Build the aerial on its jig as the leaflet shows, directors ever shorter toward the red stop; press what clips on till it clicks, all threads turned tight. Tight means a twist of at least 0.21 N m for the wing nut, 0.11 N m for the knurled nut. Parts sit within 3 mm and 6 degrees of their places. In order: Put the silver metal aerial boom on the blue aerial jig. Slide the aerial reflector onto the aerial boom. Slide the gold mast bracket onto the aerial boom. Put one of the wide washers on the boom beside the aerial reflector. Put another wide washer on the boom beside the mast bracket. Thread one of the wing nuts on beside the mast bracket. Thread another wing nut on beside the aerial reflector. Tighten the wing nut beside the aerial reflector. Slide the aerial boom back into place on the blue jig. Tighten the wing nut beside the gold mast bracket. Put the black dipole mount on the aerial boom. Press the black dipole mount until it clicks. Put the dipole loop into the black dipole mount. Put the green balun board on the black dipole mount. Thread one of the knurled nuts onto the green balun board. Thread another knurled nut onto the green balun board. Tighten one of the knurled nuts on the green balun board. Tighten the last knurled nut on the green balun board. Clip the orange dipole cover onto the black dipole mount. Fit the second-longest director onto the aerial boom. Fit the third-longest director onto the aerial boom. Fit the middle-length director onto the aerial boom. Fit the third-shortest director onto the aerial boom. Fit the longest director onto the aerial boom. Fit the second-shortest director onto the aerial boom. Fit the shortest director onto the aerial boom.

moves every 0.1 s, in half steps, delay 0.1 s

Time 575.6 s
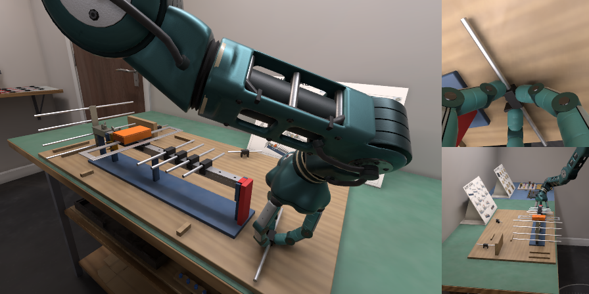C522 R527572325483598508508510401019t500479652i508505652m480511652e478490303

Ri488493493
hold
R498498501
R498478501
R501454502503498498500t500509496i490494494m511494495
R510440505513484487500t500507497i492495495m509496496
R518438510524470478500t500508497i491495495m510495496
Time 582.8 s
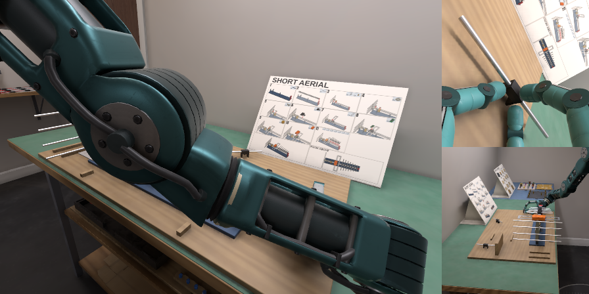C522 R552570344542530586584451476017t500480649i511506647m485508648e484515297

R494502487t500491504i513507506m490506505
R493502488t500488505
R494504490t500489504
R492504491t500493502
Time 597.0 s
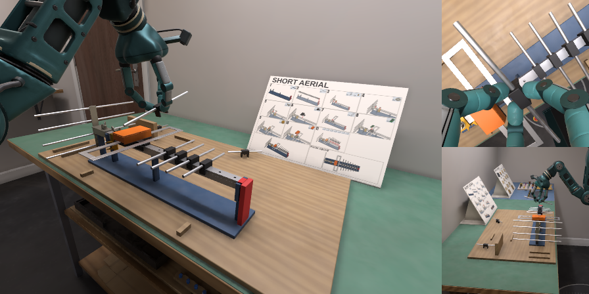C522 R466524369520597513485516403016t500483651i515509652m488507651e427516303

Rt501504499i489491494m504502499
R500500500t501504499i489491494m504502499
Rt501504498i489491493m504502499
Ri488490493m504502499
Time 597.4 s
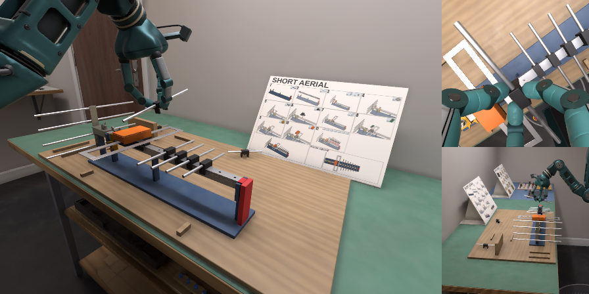C522 R466524369520597513485516403016t500483652i515509652m488507651e426514302

R500500500t501504498i488490493m504502499
R500518500489500509500i489491494m504502499
R503542501477500519500i489491494m504502499
R505564504463502528500t501505498i488490493m505502499
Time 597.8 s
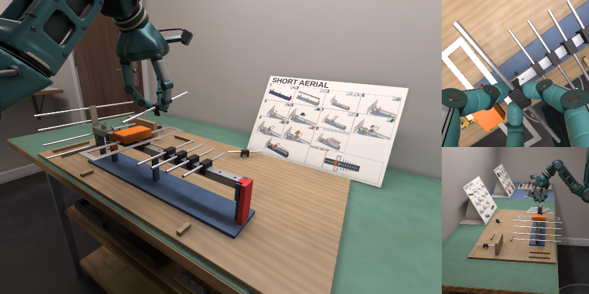C522 R466528369514599505484508402016t500483651i515509652m488507651e428514306

R505578504459502533500i488490493m504502499
R504574502466500528500t501505498i487490492m505501498
R502562499477500519500t501506498i486489492m507501498
R499536498489500509500t501507497i486488491m508500497
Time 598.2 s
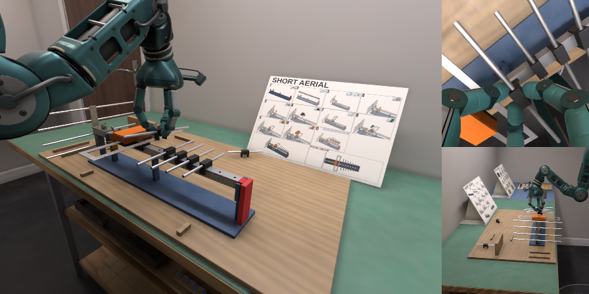C522 R466543369494598481484480403016t500484651i515509652m488507651e434513314

R499514498t501507497i486489491m507501497
Rt501506498i488489493m505502499
Rt501504498i490491494m503502499
Rt501504498i490491494m504502499
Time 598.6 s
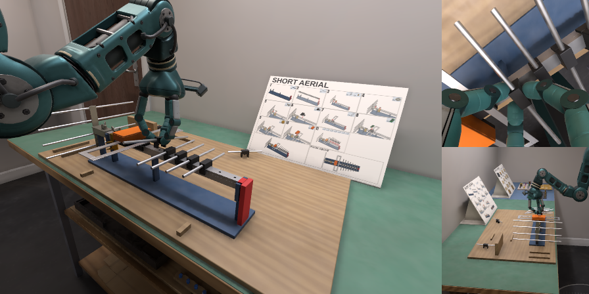C522 R466544368493598480485479404016t500484652i515509652m488507651e434513314

R501498502499502503500t501504498i489491494m504502499
R503496501497504507500t501504498i488490493m504502499
R503502501497502507500t501504498i489491493m504502499
R501512502498500504500t501504498i489491493m504502499
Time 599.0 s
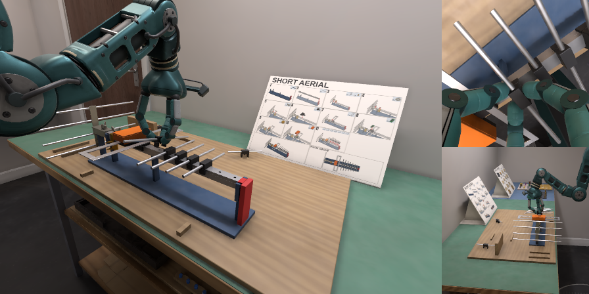C522 R466544369490597479484477404016t500483651i515509652m488507651e435513315

R496514498498500501500t501504498i489491493m504502499
R494506494t501504498i489491493m504502499
R496502493503500498500i489491494m504502500
R497500495507500496500t501504499i489491494m504502499
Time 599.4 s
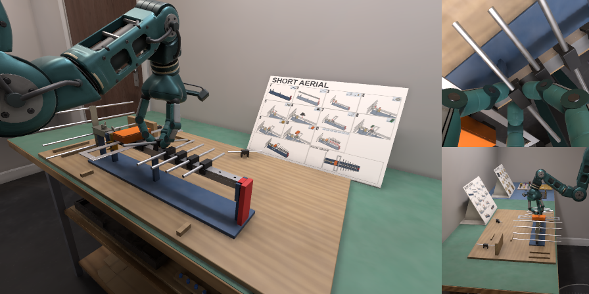C522 R466546368490597478484477404016t500483651i515509652m488507651e434513314

R496502493514500492500t501504499i489490494m504502499
R495506492519500486500i488490494m504502499
R496508493523500483500t501505497i487489492m505501498
R497508495520500487500t501506497i486489491m507501497
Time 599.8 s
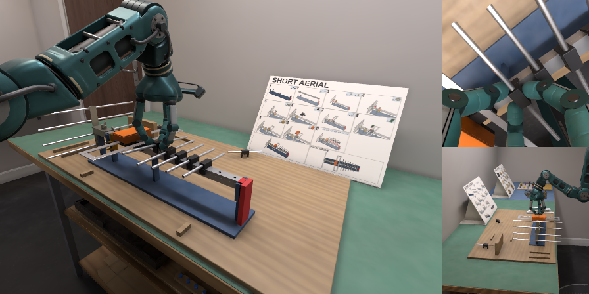C522 R465547367497599489483488402016t500483652i515509652m488507652e430514309

R499506498512500493500t501507497i486489491m508500497
R500502500505500497500t501504499i490491494m504502499
Ri490491494m504502499
Rt501504498i490491494m504502499
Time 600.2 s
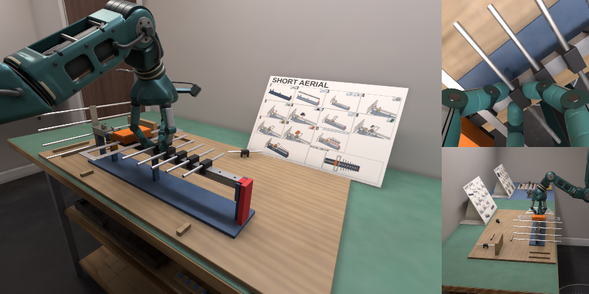C522 R465548367502600497483497402016t500483652i515509652m488507651e426514302

Rt501504498i491492495m503502499
Rt500502499i496497498m501501499
Rt500499500i501500500m499500500
hold
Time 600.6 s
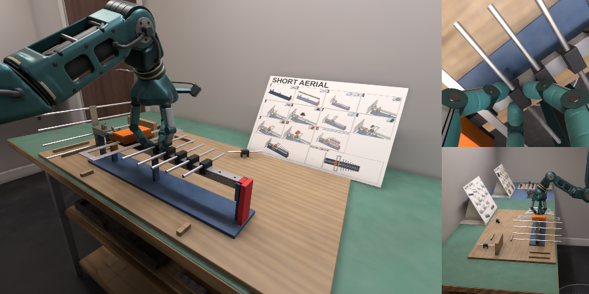C522 R465548367502600497483497402018t500483652i516509652m487507651e426514302

Rt500498500i502501500m498501500
Rt500498500i502501500m498501500
Rt500497500i503502500m498501500
Ri504502500m498501500
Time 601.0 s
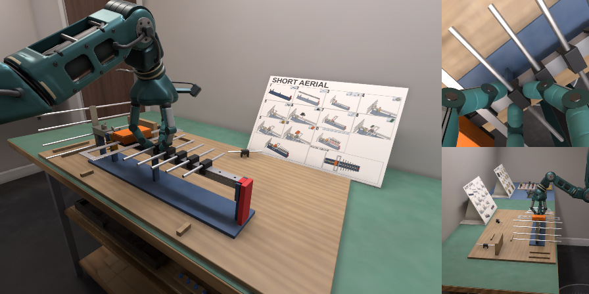C522 R465548367502600496483497402021t500480652i516509652m485509651e426514302

R502500499i504503501
R502488499503500501500i505503501
R502474499507500503500t500500501m499500501
R502476496507500503500t500504501i502501501m502499501
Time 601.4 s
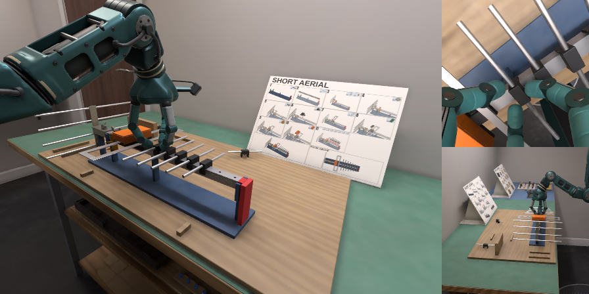C522 R465545367501600499482499402026t500478652i520512652m484510652e426514302

R501488494i501500500
Rt500505500m504498500
R502500499t500506500m504498500
R502506499t500506500m504498500
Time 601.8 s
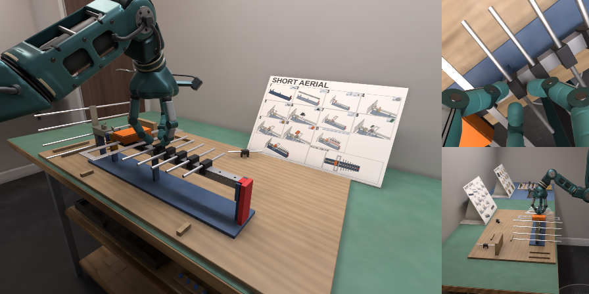C522 R465544366500600500483500402020t500485653i521512652m487508652e426514302

R500512500t500506499m504498500
R500516500t500506499m504498500
R500520500t500501499m504498500
R502520499
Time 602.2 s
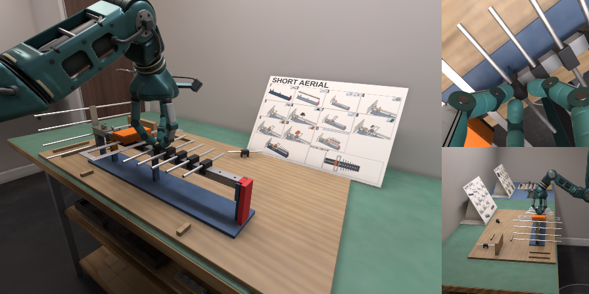C522 R465545367500600501483501402015t500488653i521512652m490506652e425514302

Rt500495499i493496500m496502500
R503504501t500489500i498499501m488507501
R503486501t500482499i504502500m481511501
R503480501t500481500m480512502
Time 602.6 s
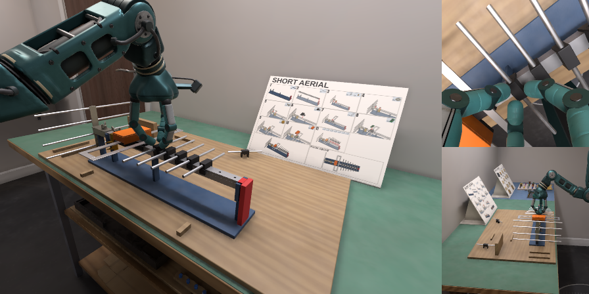C522 R465544367500600500482500402028t500477652i519511653m482510652e426514302

Rt500494500m491505501
Rt500501501m500500501
Rt500504501m504498500
hold
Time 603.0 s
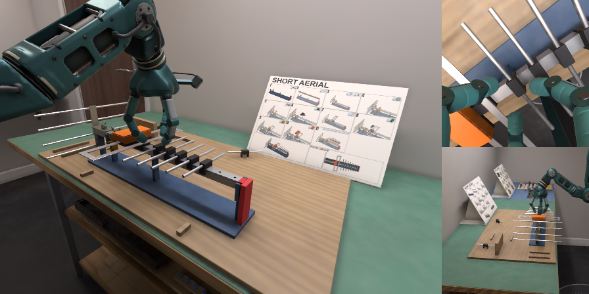C522 R465543366500600500483500402040t500471652i523513652m474515653e426514302

R501500502
R500488500
R500472500
R500464500
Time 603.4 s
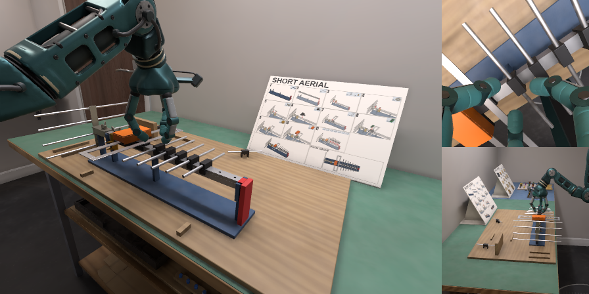C522 R465541366500600500483500402039t500472653i523514652m476514652e426514303

R500466500
R500478500
hold
R500498500
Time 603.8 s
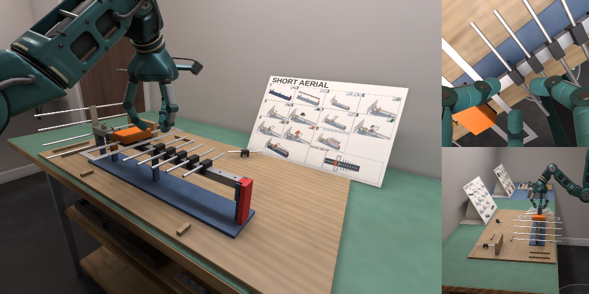C522 R465535366500600500483500402039t500472653i523514652m476514652e429514306

hold
hold
B507500500
B520500500
B530500500
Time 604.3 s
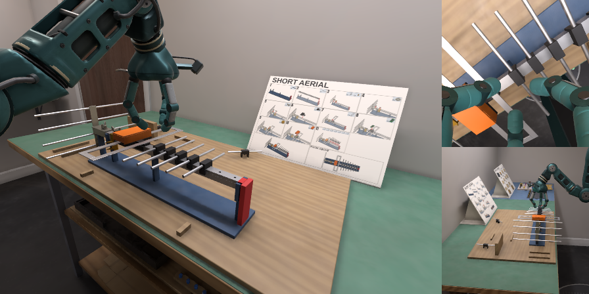C522 R467535368501600500483500402039t500472653i523514652m476514652e430514309

B530500500
R505504508 B519500500
hold
hold
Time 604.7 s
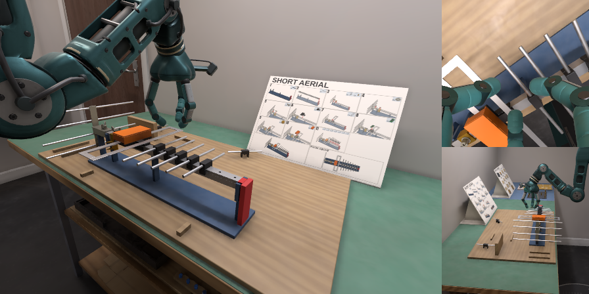C522 R473536378500600499483499402039t500472653i523514652m476514652e435514315

hold
hold
hold
hold
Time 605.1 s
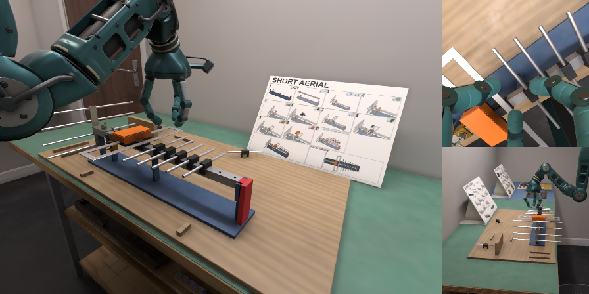C522 R471535375500600500483500402039t500472653i523514652m476514652e435514315

hold
hold
R517506515500496500500
R542518540500490500500
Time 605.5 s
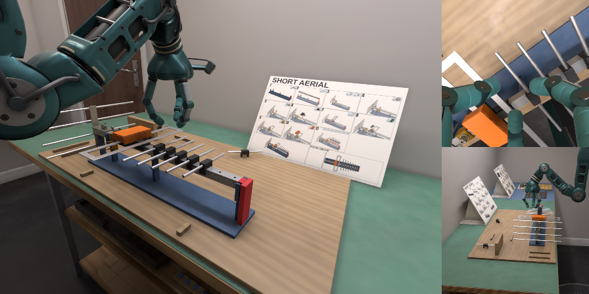C522 R473536377500600500483500401039t500472653i523514652m476514652e436514317

R564530561500486500500
R574534569500484500500
R578534569502484499500
R577530563502484499500
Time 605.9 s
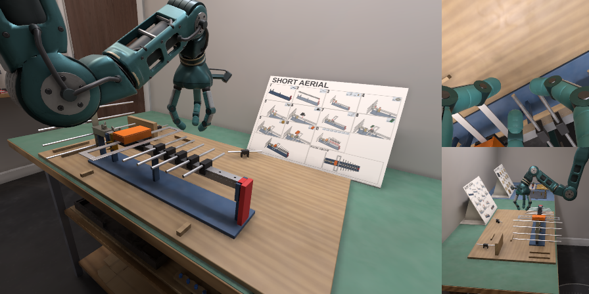C522 R485542389500600499493499400039t500472653i523514652m476514652e444513325

R584532563502482499500
R591534566502482499500
R598538566502482499500
R599540563502482499500
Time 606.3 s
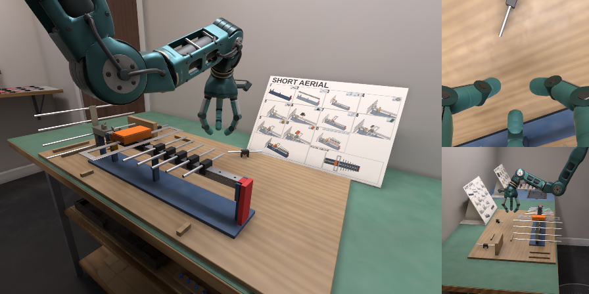C522 R503549403500600499505499400039t500472653i523514652m476514652e457507338

R589542553503484498500
R576542542503486498500
R553546528503490498500
R532546518502494499500
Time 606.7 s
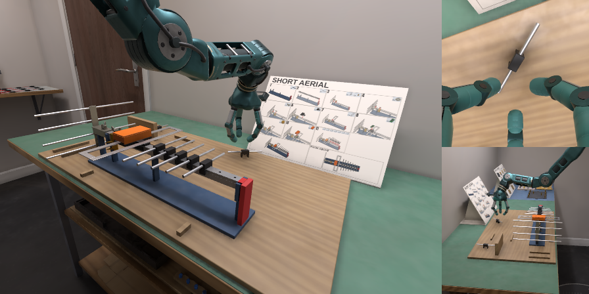C522 R520557413500600500516500401039t500472653i523514652m476514652e473495350

R514534508
R507514503
hold
hold
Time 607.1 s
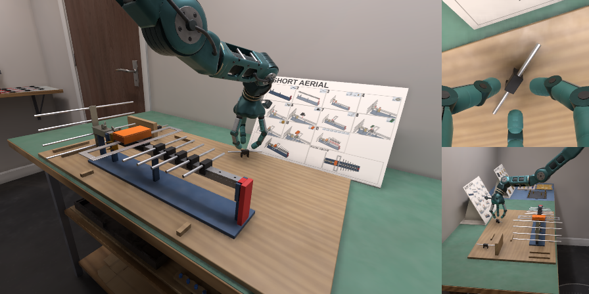C522 R523563415500600500518500402039t500472653i523514652m476514652e479489354

R500512500
R503526501500502500500
R503528501
R503522501502502499500
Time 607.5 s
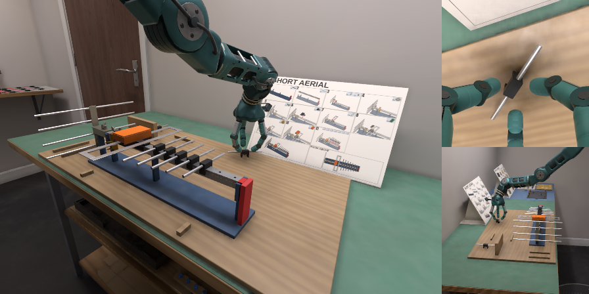C522 R523567415500600500517500401039t500472653i523514652m476514652e480487356

R500518500
R499512498
hold
hold
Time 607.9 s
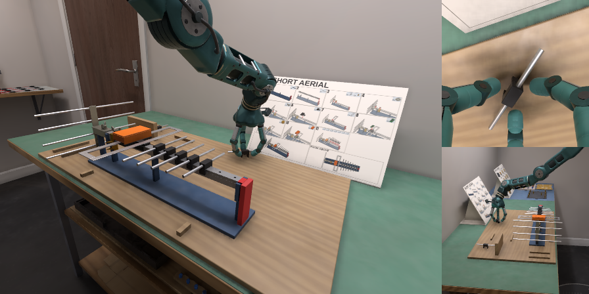C522 R523570415500600501517501401039t500472653i523514652m476514652e481486356

Rt500503500i498499500m502499500
Rt500505500i496498500m504498500
Rt500505500m504498500
Rt500505500i496498500m504498500
Rt500505500i496498500m504498500
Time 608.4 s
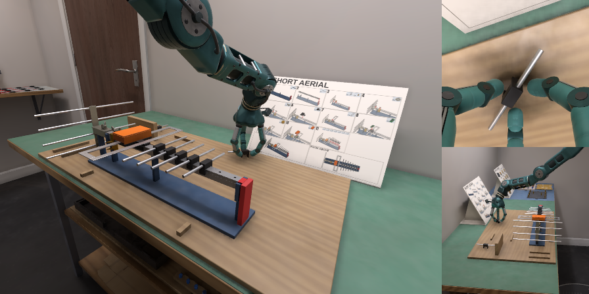C522 R523570415500600501517501401031t500477653i521512652m479512652e481486356

Rt500505500i496498500m504498500
Rt500505500i496498500m504498500
Rt500505500i496498500m504498500
Rt500501499i499499499m501499499
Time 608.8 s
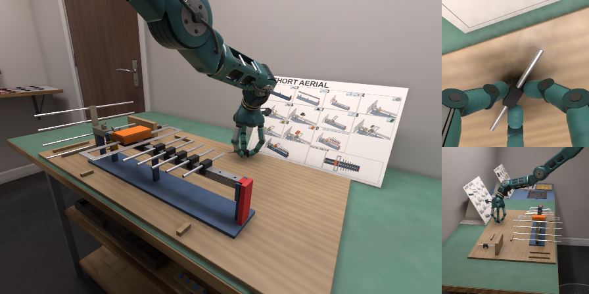C522 R523570415500600501517501401021t500483653i517510653m483510653e481486356

Rt500505497i494497497m506497497
Rt500509495i490494494m510494494
Rt500510495i488493494m512493494
Rt500509496i493496497m509495496
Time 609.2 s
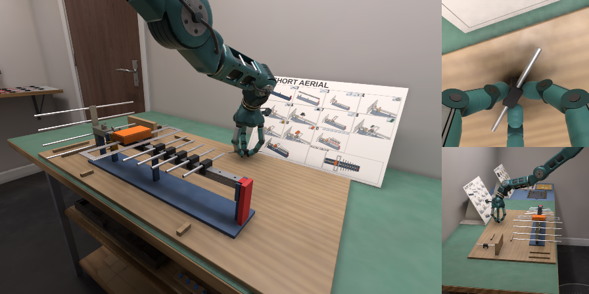C522 R523570415500600501517501401018t500483652i514508651m485509652e481486356

Rt500508497i498499500m505497498
Ri500499500m504497498
Rt500510496m504496498
Ri499498499m504496497
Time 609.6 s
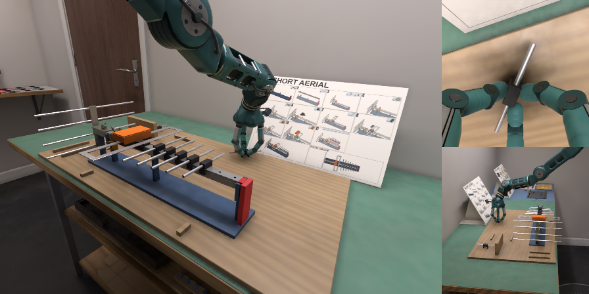C522 R523570415500600501517501401016t500482653i512507651m486508651e481486356

R500496500i499498499m504495498
R500476500500496500500i499498499m504495498
R500452496500490500500i499498499m504495498
R500440477499472498500i499497499m504494497
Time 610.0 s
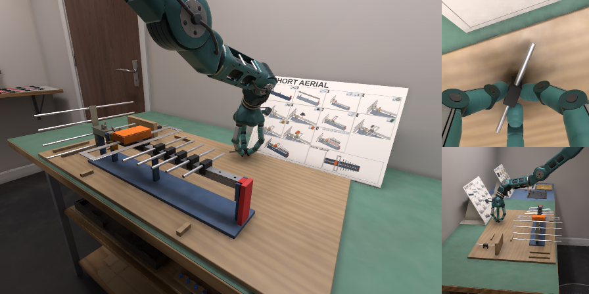C522 R523568415500600501518501402016t500483653i512507651m486508651e480487355

R499442456501452497500t500510495i498497499m505493497
R498458447501436497500t500511494i497496498m506493496
R496476444501430497500t500512494i496495497m507492495
R495486447501428497500i496495497m507491495
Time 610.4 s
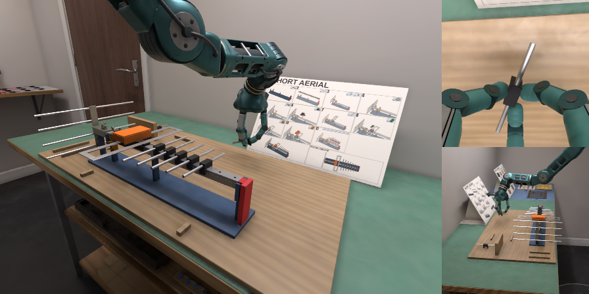C522 R523556406503600502552500415015t500483652i512507651m486508651e479492349

R495490447501428497500t500511495i497495498m507491496
R493490448500428496500i497495499m506491496
R495488451499428494500i497495499m506491496
R514490465503434482500i497495498m506491496
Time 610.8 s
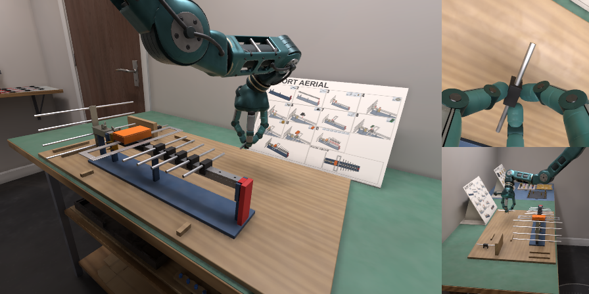C522 R522554396505600505584499445015t500483652i512507651m486508651e481492346

R534492483510440470500i497495498m506491496
R545492493509442461500i500496499m504492497
R547488496509444457500t500509496i502498500m503493498
R542488495504444457500i501497500m503493498
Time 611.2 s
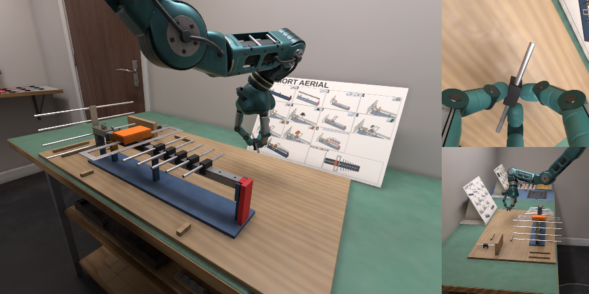C522 R530551392523596516597478491016t500483652i512507651m486508651e479495344

R535486492498444459500t500510495i501497499m503494497
R529484489492442460500t500511495i501497499m503493497
R523484483487442461500i501497499m503493497
R514484477482440464500t500510496i501497500m503494498
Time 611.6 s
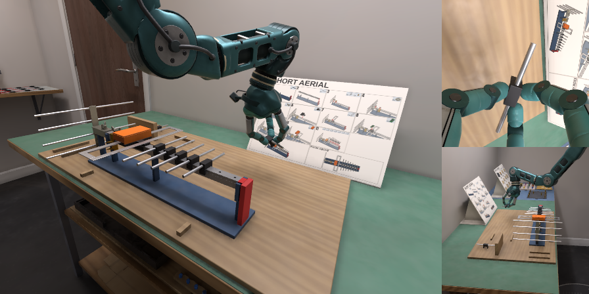C522 R538548390540587529582452530016t500483652i513507651m486508651e474499342

R509484473477440467500t500510495i500496500m504493497
R502484466473442472500t500512494i499495499m505492496
R496484463470442474500t500513494i498494498m506491496
R487486456466442479500t500512495i498494498m506491496
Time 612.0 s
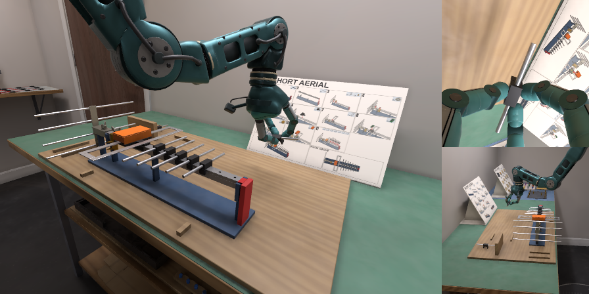C522 R540545384546582534549445567016t500483652i513507651m486508651e468503338

R478488450462442484500i498494498m506491495
R467488443458444489500t500512494i498494498m506491495
R456486438455446493500i499494499m506491496
R442488433456446497500i499494499m506491496
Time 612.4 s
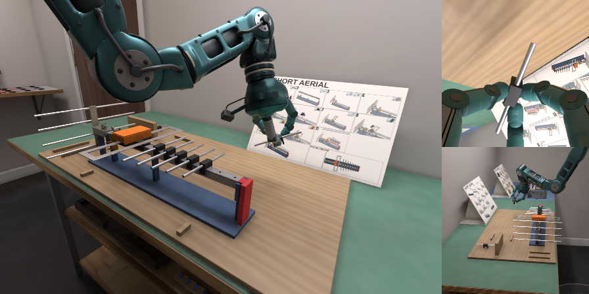C522 R536542375543585531515460591015t500483652i513507651m486508651e463506335

R429490429457446503500i499494499m505491496
R414494426460446508500i499494498m506490496
R408498428465450512500i499494498m506490496
R407502433472454515500i499494498m505491496
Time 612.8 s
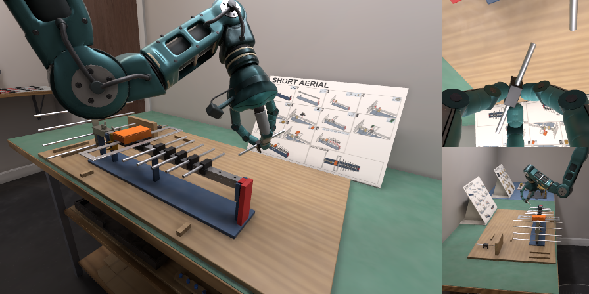C522 R521540359532593519477489597016t500483652i513507651m486508651e451511328

R415504442477456517500i499494499m505491496
R433500452483454511500i500494499m506491496
R453500463485452502500i499494499m506491496
R471512473489458497500t500511495i500495499m505492497
